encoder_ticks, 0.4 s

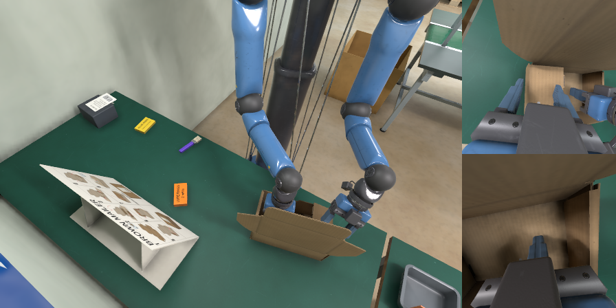R joints -26 8 83 -6 -83 37, 479 -44 17, 17 -3 -99, -18 -98 0, 0. L joints -2 0 102 21 -76 -12, 527 120 106, 42 -37 -83, -30 -92 25, 62. Torso joints 759. Base. Camera 859 -193 841, -63 -3 -78, -11 99 5
1751,2140,2987,1983,1105,2465,0,2023,2050,3208,2289,1186,1906,62,759,0,0,2048

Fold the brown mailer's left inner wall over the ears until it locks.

1751,2142,2961,1983,1130,2467,0,2035,2048,3176,2315,1215,1871,62,758,0,0,2048
